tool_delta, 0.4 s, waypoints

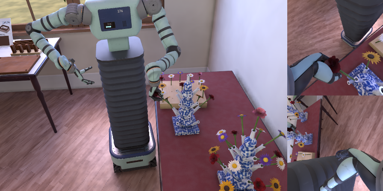R -388 781 1284, 86 22 45, 7 84 -54, 81, tips 13 -10 103, 18 89 104, 3 90 105. L 51 825 1057, 64 77 5, 76 -64 12, 0, tips 13 -31 104, 20 -46 104, 5 -41 104. Base. Camera 1781, -4 60 80, 100 6 0

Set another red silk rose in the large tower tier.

R500499501500500500500t500500500 L500499508500499500499t501499499i500502500m500500500 B500500500
